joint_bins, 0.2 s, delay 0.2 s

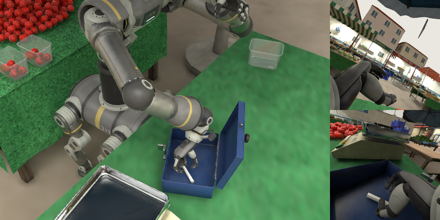R joints 109 31 -126 95 -116 94 25, 611 -264 29, 40 -23 -89, -51 -86 0, 16, tips 14 19 91, 15 57 92, 5 37 60, -8 35 52, -18 33 48. L joints 95 13 -42 127 17 -75 112, 604 -93 577, 36 -92 -14, -89 -30 -34, 51, tips 13 -10 105, 18 -73 106, 3 -75 105, -10 -77 102, -23 -78 91. Torso joints 158. Camera 1052 -976 1129, -44 58 -69, 79 61 0

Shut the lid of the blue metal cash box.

141 145 128 158 130 143 142 127 128 123 134 127 133 132 128 128 128 128 128 128 128 128 129 128 128 128 128 128 128 128 190 128 128 128 128 128 128 128 128 128 128 128 128 128 128 128 128
